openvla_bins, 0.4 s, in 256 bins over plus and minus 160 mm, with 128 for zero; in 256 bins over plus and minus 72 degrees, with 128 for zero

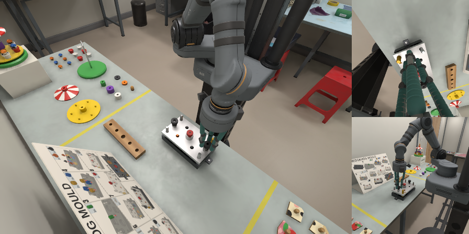R 116 96 635, -3 64 77, -38 71 -60, 28. Base. Camera 657, 3 -63 -78

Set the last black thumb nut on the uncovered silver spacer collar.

127 131 132 128 128 128 37 128 128 128
